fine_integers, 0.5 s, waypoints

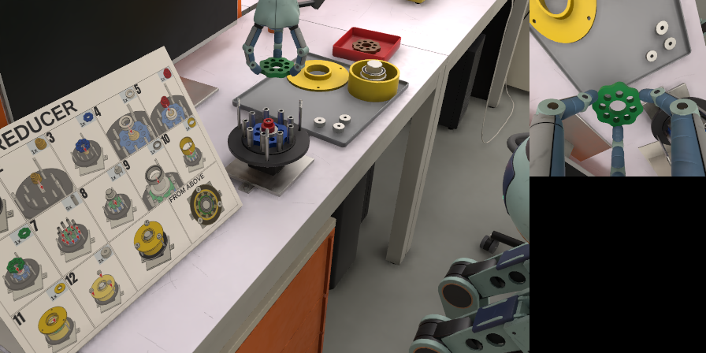R 540 14 129, 1 0 -100, -45 89 -1, 66, tips 0 -40 147, 37 21 146, -36 21 146. Base. Camera -3 917 657, 42 -67 -61, -85 -53 0
54021,1379,12851,-7294,30459,-88,6648,0,-3973,14652,3678,2136,14625,-3575,2101,14649,0,0,0

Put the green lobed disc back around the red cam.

49336,10754,17181,-6250,30735,-33,5162,0,-3097,14462,2605,1497,14433,-2507,1462,14446,-5,-1,0
